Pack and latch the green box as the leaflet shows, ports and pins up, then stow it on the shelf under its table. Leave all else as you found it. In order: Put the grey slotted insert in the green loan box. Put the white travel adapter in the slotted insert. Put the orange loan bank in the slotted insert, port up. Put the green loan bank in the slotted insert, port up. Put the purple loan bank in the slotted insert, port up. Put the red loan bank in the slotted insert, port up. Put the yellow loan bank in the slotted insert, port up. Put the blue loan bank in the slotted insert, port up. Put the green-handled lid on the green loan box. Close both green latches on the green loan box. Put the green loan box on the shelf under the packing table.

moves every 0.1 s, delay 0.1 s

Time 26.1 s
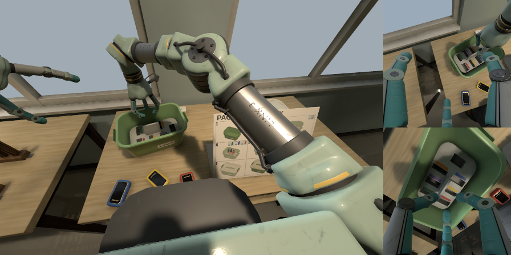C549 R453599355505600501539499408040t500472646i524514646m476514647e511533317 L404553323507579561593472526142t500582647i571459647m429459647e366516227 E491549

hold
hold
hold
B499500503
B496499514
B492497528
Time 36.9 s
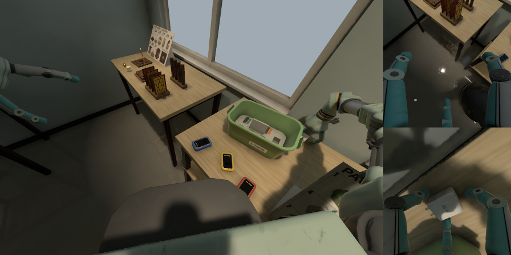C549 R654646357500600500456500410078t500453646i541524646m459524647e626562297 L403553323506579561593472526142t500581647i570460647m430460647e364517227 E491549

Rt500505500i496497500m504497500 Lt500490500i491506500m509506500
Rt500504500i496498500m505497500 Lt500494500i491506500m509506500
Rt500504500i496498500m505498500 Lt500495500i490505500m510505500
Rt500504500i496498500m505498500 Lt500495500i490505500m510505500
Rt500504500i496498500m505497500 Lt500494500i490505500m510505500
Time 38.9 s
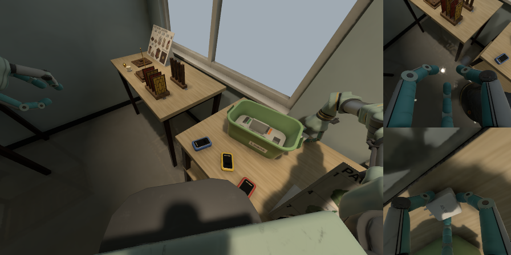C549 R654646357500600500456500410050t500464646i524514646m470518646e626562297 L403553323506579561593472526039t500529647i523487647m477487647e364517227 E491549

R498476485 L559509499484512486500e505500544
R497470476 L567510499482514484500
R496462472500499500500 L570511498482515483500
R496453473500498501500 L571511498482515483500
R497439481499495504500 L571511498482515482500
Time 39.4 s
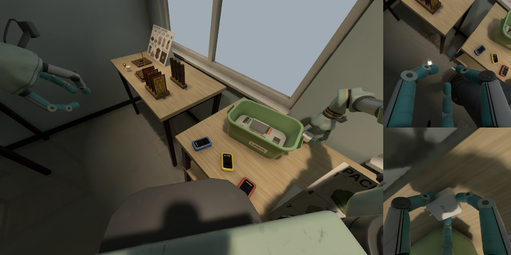C549 R653638352500600500456500410050t500464646i524514646m471518646e633556287 L425556323527586543590462519039t500528647i524486647m476486647e367515241 E491549

R496428489499492507500 L569512498482515483500
R486424494499488511500 L565515500483513484500e522502552
R471426495499485513500 L560519500486511486500e522505549
R452438493500484514500i492496497m509493497 L550525501490508490500e519508542
R436451491500484514500 L540528500494505493500e515509534
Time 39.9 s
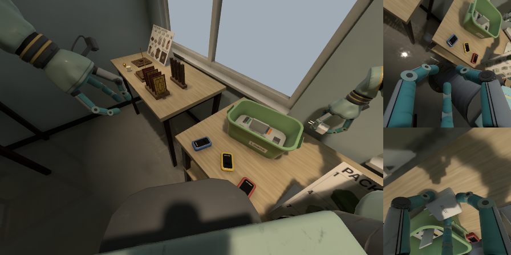C549 R650613347491600499466496406049t500464646i524514646m471518646e637548279 L452562323551585516584447514039t500528647i524486647m476486647e374514261 E491549

R425465489500485513500 L525523499e510508523
R419474488501485513500 L513514499
R416480488501486513500
R415484488502487513500
R414485488502487513500
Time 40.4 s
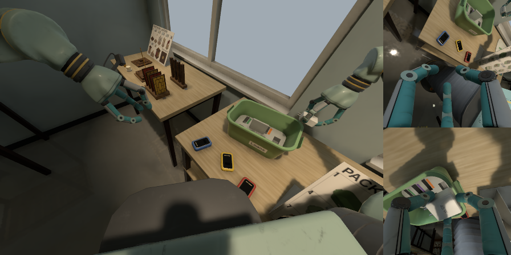C549 R622599344474597496487493401049t500464646i524514646m471518646e639546275 L463570323557582509581443513039t500528647i524486647m476486647e378516269 E491549

R414486488502487513500
R414486488503487513500e494495513
R414486488503487513500e492492516
R414486488504488513500e490490519
R414486488504488513500i492497498m509492497
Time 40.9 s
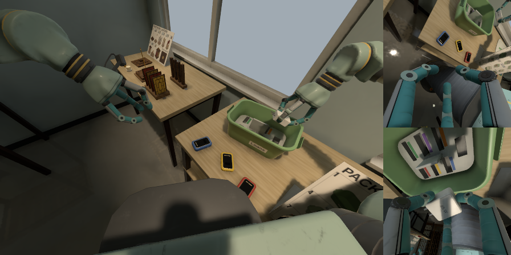C549 R592594340462592494504495400049t500464646i524514646m471518646e638545277 L463570323557582509581443513039t500528647i524486647m476486647e378516269 E491549

R414487488504489513500
R413487489505489514500
R413487489505489514500
R413487489506489514500
R413487488506489514500
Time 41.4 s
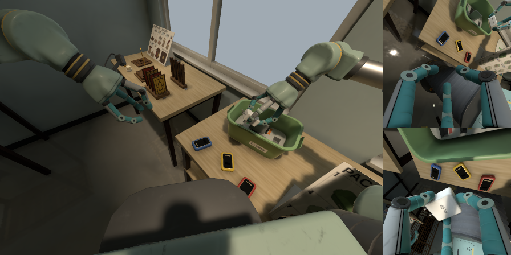C549 R556589335447585492522504402049t500464646i523514646m470517646e633542286 L463570323557582509581443513039t500528647i524486647m476486647e378516269 E491549

R413486488506489514500e470494540
R413486488506490514500e467494541
R413486489507490514500e462495543
R413487489507490514500e459496543
R413487489507491514500
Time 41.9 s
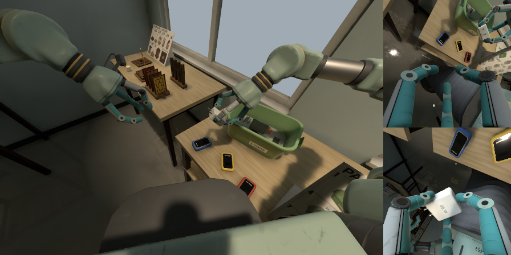C549 R523584331435575490534517407049t500464646i523514646m470517646e622539301 L463570323557582509581443513039t500528647i524486647m476486647e378516269 E491549

R413487488508491514500i494496498
R413487488508491515500
R413487488508491515500
R418487489508492514500
R439490491506495511500
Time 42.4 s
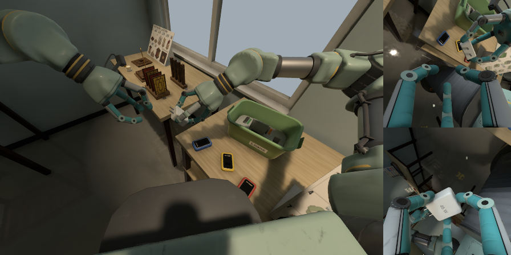C549 R494580327426566488541531414049t500464646i524514646m470517646e603539316 L463570323557582509581443513039t500528647i524486647m476486647e379516269 E491549

R464493494
R484496497
hold
hold
hold
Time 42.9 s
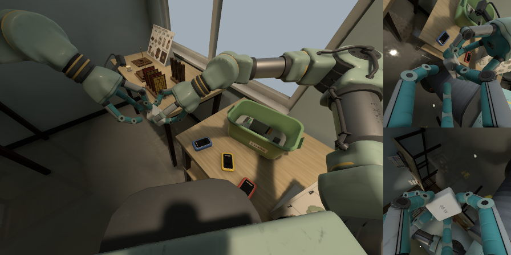C549 R475577325419558487542540419049t500464646i524514646m470517646e592539322 L463570323557582509581443513039t500528647i524486647m476486647e379516269 E491549

hold
hold
R501499499
hold
hold
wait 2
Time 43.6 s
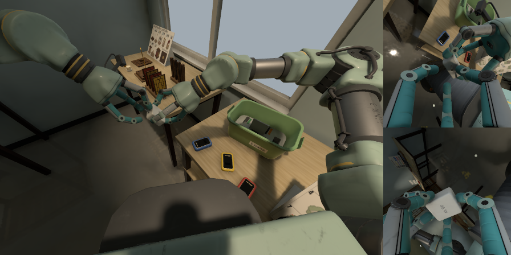C549 R475577325419558487542541419049t500464646i524514646m470517646e592539322 L463570323557582509581443513039t500528647i524486647m476486647e379516269 E491549

B500500497
B500501487
B500503472
B500505458
B500507446
B500507436
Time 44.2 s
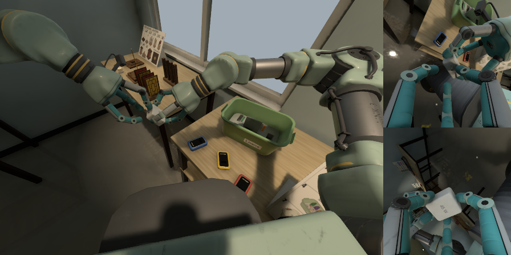C549 R475577325419558487542541419049t500464646i524514646m470517646e592539322 L463570323557582509581443513039t500528647i524486647m476486647e379516269 E491549

B501508428
R501499498 B501508425
B500508425
B500508428
B500508433
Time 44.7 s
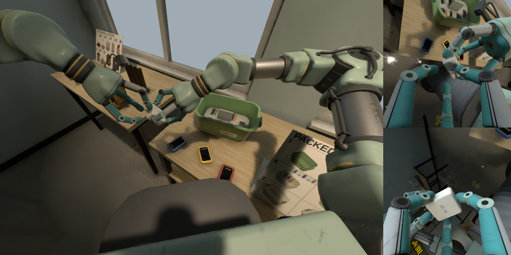C549 R475577325419558487542541419049t500464646i524514646m470517646e592539322 L463570323557582509581443513039t500528647i524486647m476486647e379516269 E491549

B500507442
B500505454
B501503467
B501502482
B501501491
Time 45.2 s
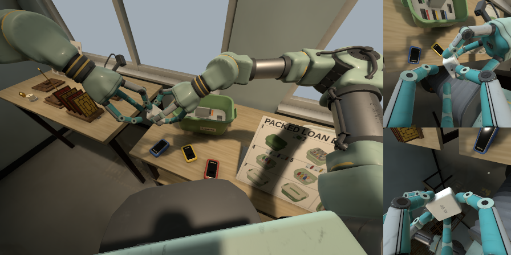C549 R475577325419557487542541419049t500464646i524514646m470517646e592539323 L463570323557582509581443513039t500528647i524486647m476486647e379516269 E491549

B503500487
B507500473
B511500458
B515500445
B518500436
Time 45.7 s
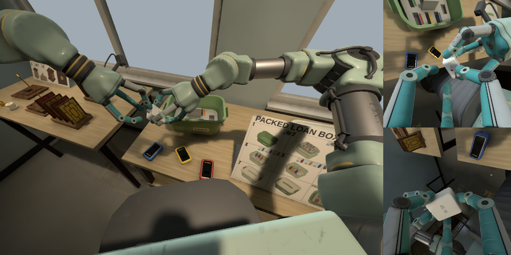C549 R475577325419558488542541419049t500464646i524514646m470517646e592540324 L463570323557582509581442513039t500528647i524486647m476486647e379517270 E491549

B520500429
B520499426
B520499426
B519499429
B517500435
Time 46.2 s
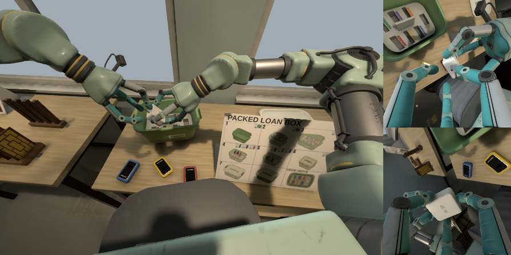C549 R475577325419558487542541419049t500464646i524514646m470517646e592539322 L463570323557582509581443513039t500528647i524486647m476486647e379516269 E491549

B514500445
B512500458
B508500472
B504500486
hold
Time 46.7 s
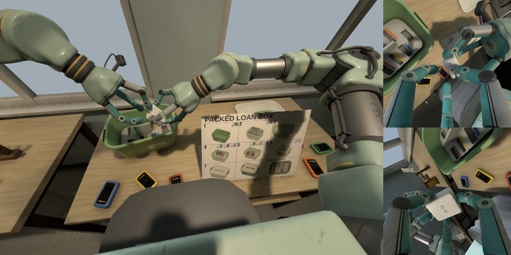C549 R475577324419557487542541419049t500464646i524514646m470517646e592539322 L463570322557582509581443513039t500528647i524486647m476486647e378516268 E491549

hold
hold
hold
hold
hold
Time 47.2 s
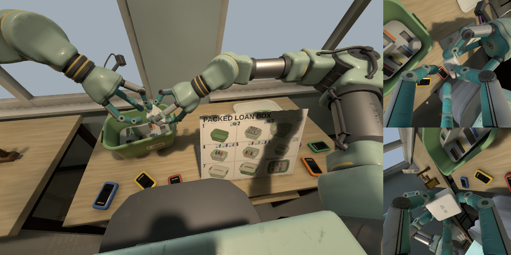C549 R475577325419558487542541419049t500464646i524514646m470517646e592539323 L463570323557582509581443513039t500528647i524486647m476486647e379516269 E491549

hold
hold
Lt500505500i497502500m503502500
Li497501501m503501501
Lt500506500i497501501m503501501
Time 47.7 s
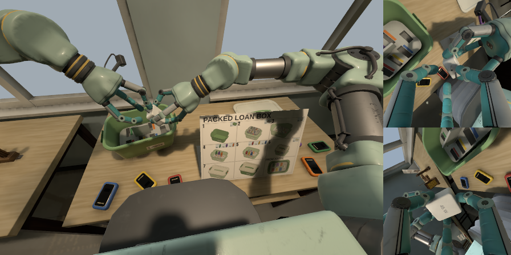C549 R475577325419558487542541419049t500464646i524514646m470517646e592539322 L463570323557582509581443513039t500529647i524487647m477487647e379516269 E491549

Lt500506500i497501500m503501500
Lt500506500i498502500m502502500
Lt500506500i498502500m502502500
Lt500506500i498502501m502502501
Lt500506500i497501501m503501501
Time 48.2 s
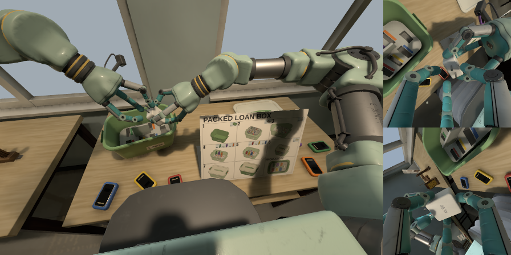C549 R475577325419558487542541419049t500464646i524514646m470517646e592539322 L463570323557582509581443513040t500539647i520489647m481489648e379516269 E491549

Lt500506499i497501500m503501500
Lt500504500i497501500m503502500
Li497502500m503502500
Lt500501500m503502499
Li497502500m504502499
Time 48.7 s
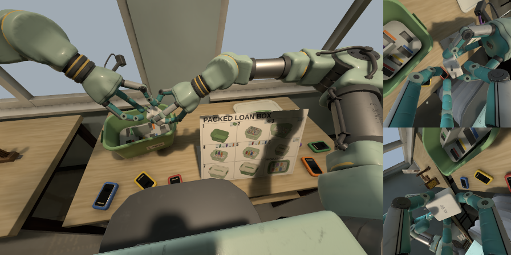C549 R475577325419558487542541419049t500464646i524514646m470517646e592539322 L463570323557582509581443513039t500547647i516490648m484491649e379516269 E491549

Li496502499m504502499
L502501499t500496500i493504498m506503499
L506509501500500499500t500495500i493504498m506504499
L510517502t500495500i494504499m506504499
L511518502t500495500i495503500m505503500
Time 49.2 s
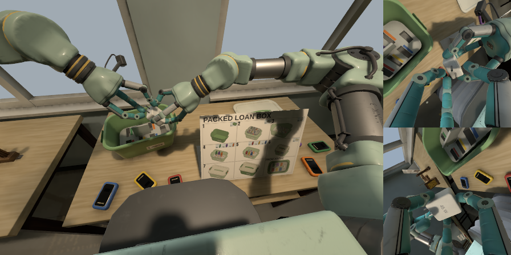C549 R475577325419558487542541419049t500464646i524514646m470517646e592539322 L463571323557582509581442513027t500544647i509495647m491495647e379517270 E491549

L509514501500500499500t500495500i496502500m504502500
L506507500t500495500
L504502499t500499500i497501498m504502498
L504499499t500490497i485508490m515508489
L504498499t500480493i475514480m526514479
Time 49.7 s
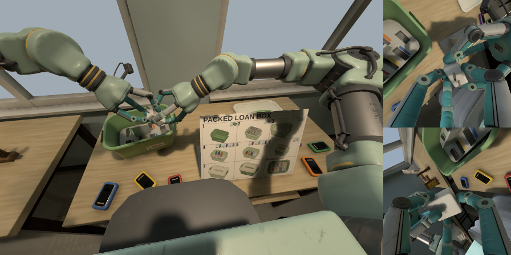C549 R475577325419558487542541419050t500464646i524514646m470518646e592539322 L466576324558581509580441513020t500539647i507497648m494497648e380519272 E491549

Lt500473490i469517472m532517471
Lt500475491
Lt500475491i469517473m531517472
L501498499
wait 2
Rt500504499i497498499m505496498
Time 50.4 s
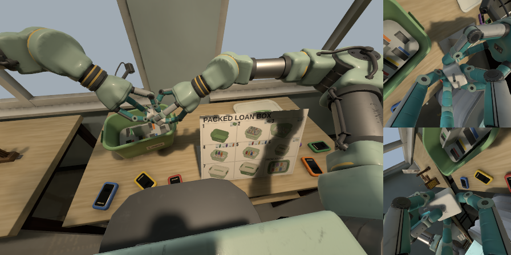C549 R475577325419557487542541419049t500464646i524514646m471518646e592539322 L467576324558581509580441513015t500536646i505498646m495498647e380519273 E491549

R501499499t500501500i499500500m501500500
R503497499t500499500i501501500m499501500
R508494499t500497500i502502500m497501500
R519486501t500496500i503502500m497501500
R533479503498501499500t500492500i510506500m493503500 L500499500498497500500
R551480507494505496500t500485500i519510500m487507500 L501502506489485502500
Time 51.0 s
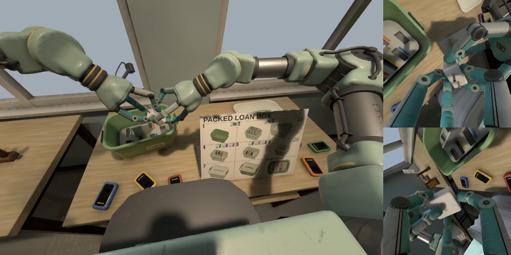C549 R477576325419557487542541419056t500460646i526516646m468519646e594539321 L467576324558581509580441513015t500536646i505498646m495498647e380519273 E491549

R564484510488509492500i518510500m487507500 L501506514479470504500
R575492513482514489500t500493500 L502509520472457506500e528479518
R580496515479517486500 L501510523469450506500e533476520
R583499516477520485500 L501511524469447507500
R583500516477521484500 L500510524470446507500
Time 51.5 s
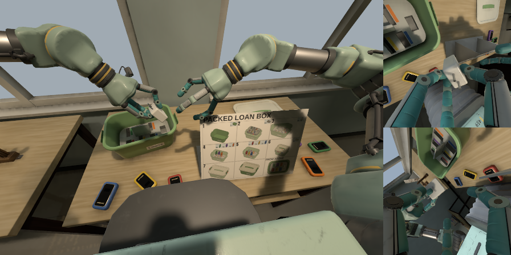C549 R501571330424564488534523409090t500446647i546526646m454527646e611538311 L467578329551586508569454556015t500536646i505498646m495498647e387513277 E491549

R583501516477522484500 L500511524472445507500
R583501515478523484500 L500510524474444507500e537489522
R583501515479523484500e522494472 L500511524475443508500e535495523
R583501516480524484500e518493475 L500511524477442508500e533501524
R582501516481525483500 L499511524478441508500e531505524
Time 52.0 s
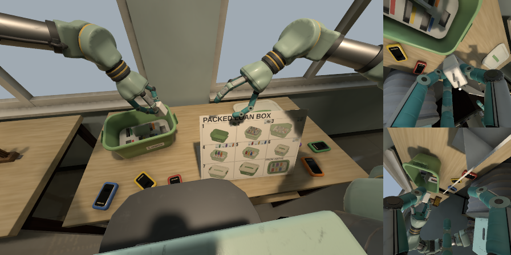C549 R533572337434575488506490401091t500446647i546527646m454527646e624537297 L467583339537593506511489599015t500536646i505498646m495498647e400507285 E491549

R582501516482526483500 L499511524481441509500e531507524
R582501516482527483500 L499511524482440509500e530510524
R583501516483527483500 L500511524484440509500e530513524
R583501516484528483500 L500511524486439509500e531513523
R583502516485528483500 L500512524488439509500e531517523
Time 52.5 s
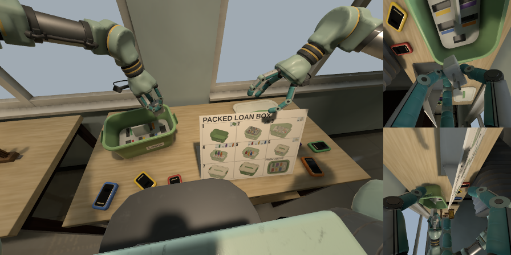C549 R565573344447584489469469410091t500446647i546527646m454527646e630535288 L466588349522597503437512577015t500536646i505498646m495498647e411509294 E491549

R583501517487529483500 L500512524490439510500e534516522
R583501517487529483500 L500513523492439510500e532520522
R583501517488530483500 L500518523494439510500e533524523
R583502516489530483500 L499526522496442510500e530531523
R582504516491531483500e486495519 L499540516497456508500
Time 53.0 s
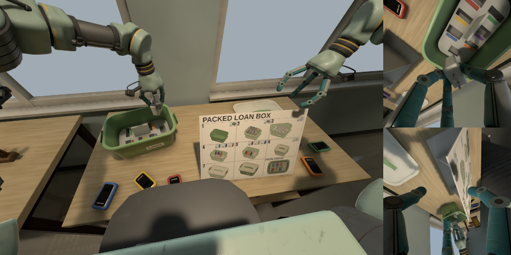C549 R598574351461592490432464436091t500446647i546527646m454527646e629531287 L466594359507600501400507504015t500536646i505498646m495498647e423515302 E491549

R581508516492533483500e483498524 L499552510499472505500
R576520514492536481500 L499561503
R569534513493539480500 L499562500
R555552509493540479500e494528518 L499546498
R540566506495540480500 L500526498
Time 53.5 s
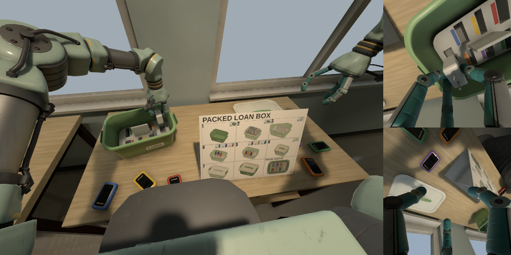C549 R629580357477597492405476478091t500446647i546527646m454527646e625531293 L465614364500600500406500465015t500536646i505498646m495498647e428528309 E491549

R524576503496538481500
R512580501498535483500
R504581499500533485500
R499579499502530486500
R498573498502523489500
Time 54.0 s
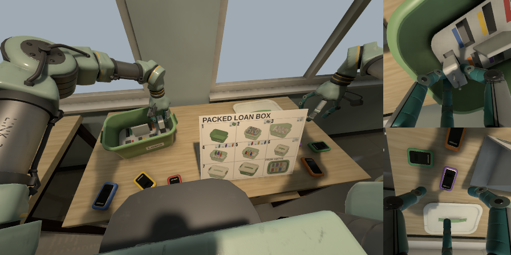C549 R640609360498600492404500527091t500446647i546527646m454527646e627545295 L465621363500600500406500465015t500536646i505498646m495498647e428533310 E491549

R498564498502516493500
R498544498
R499524498
hold
R499501498
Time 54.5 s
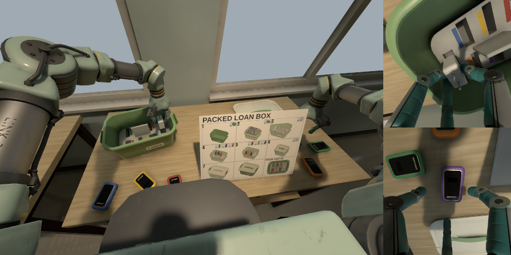C549 R640633359506600493413508548091t500446647i546527646m454527646e627556295 L465621363500600500406500465015t500536646i505498646m495498647e428533310 E491549

hold
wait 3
R499497498 L498499498
hold
R498497498
hold
